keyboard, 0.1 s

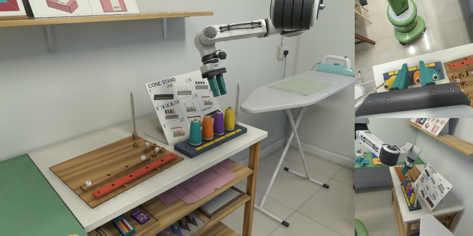R 166 337 1098, 26 91 -34, -79 0 -61, 30. Base. Camera 1396, -1 38 93, 100 2 0

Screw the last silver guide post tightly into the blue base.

> a11 r1 s3 i1 q4
